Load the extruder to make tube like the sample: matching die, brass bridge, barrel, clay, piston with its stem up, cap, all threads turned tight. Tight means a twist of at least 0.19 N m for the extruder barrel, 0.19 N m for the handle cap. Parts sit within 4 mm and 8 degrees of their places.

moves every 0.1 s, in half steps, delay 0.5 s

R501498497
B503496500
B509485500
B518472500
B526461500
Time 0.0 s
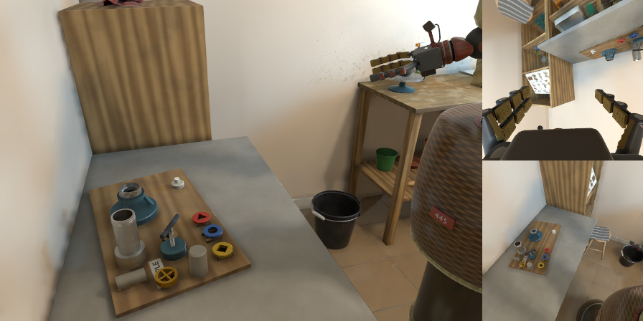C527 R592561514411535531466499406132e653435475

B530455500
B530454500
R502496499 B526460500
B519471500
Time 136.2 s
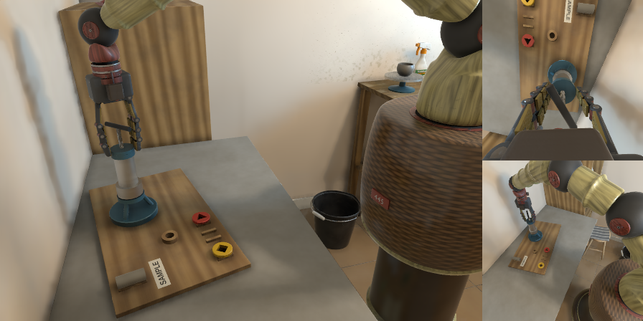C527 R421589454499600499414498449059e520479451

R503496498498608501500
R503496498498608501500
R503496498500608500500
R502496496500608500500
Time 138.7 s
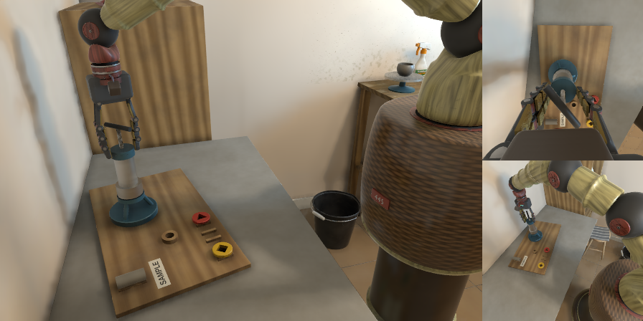C527 R420589454499600499587502549065e520479451

hold
hold
hold
R504486500500496500500
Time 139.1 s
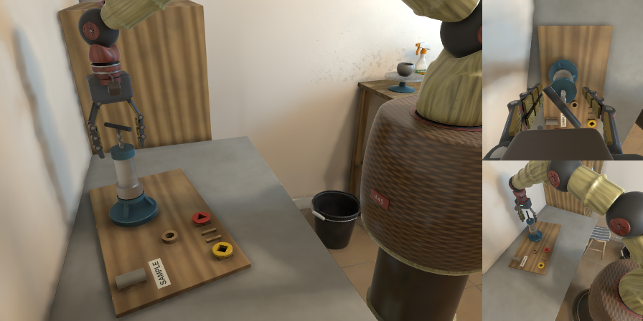C527 R421589454498600499587502548087e520479451

R504474500500492500500
R504450500500488500500
R504432500501482502500
R506414498502476503500
R512410497502474506500
R519416497503474512500
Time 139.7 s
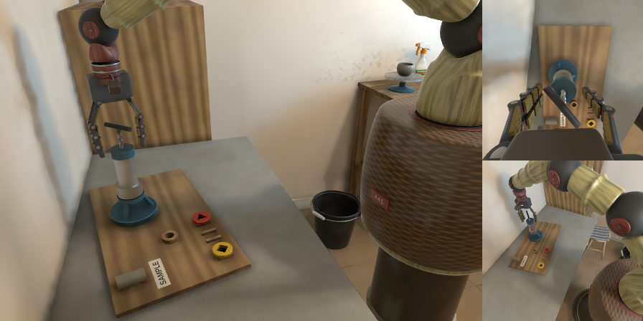C527 R421588454498600499587502550087e520479451

R529428498502476518500
R541442498503478524500
R550454497505480527500
R559466496506480529500
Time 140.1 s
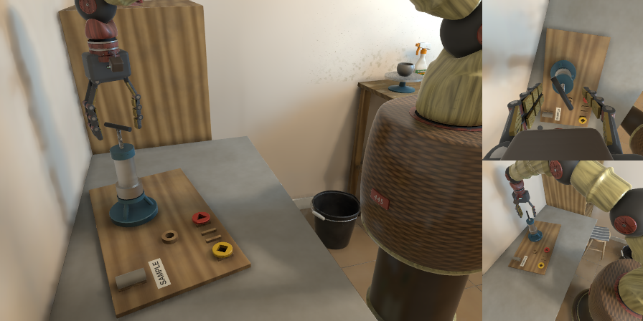C527 R421574454497600500579503562087e523472451

R562472494506482529500
R559480496507484526500
R552484496507486522500
R537490495505490516500
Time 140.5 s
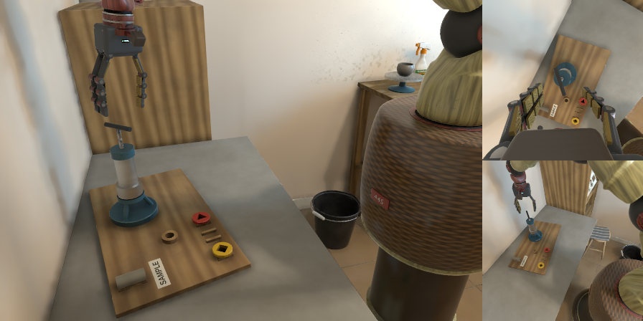C527 R428560454480598500565513575087e540450450

R524494497504494510500
R511496498
R504498500500498500500
hold
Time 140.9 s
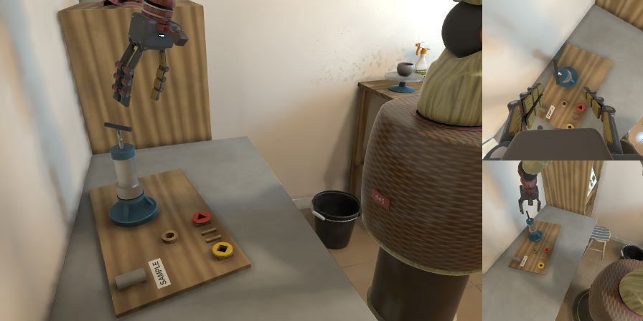C527 R440556454461592501552521583087e557437449

hold
hold
hold
hold
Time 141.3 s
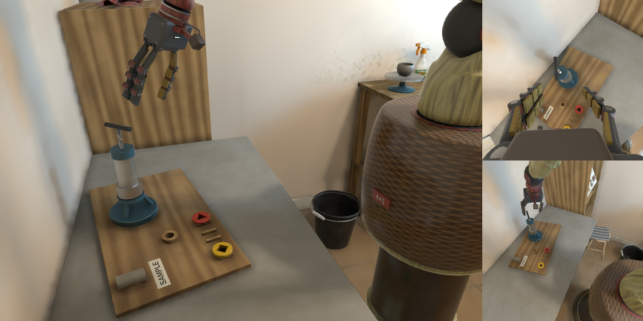C527 R443556453457590502548522585087e560435449

hold
hold
hold
hold
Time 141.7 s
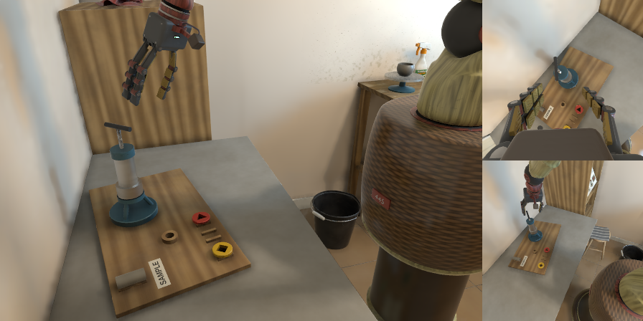C527 R443555453457590501548522585087e561435449

hold
hold
hold
hold
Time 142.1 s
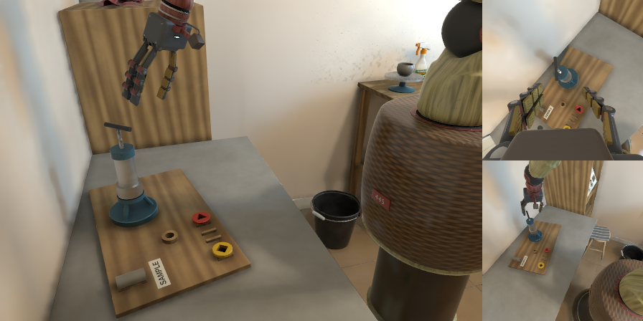C527 R443555453457590501548522585087e561435449

hold
hold
hold
hold
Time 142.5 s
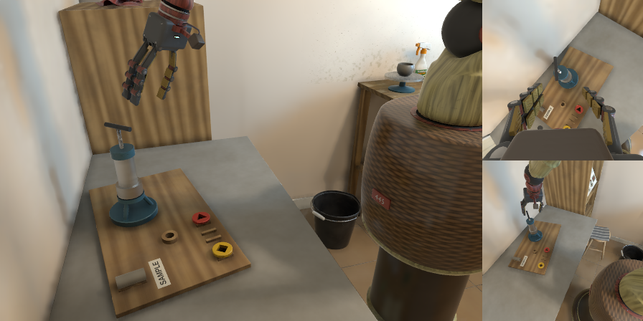C527 R443555453457590501548522585087e561435449

done
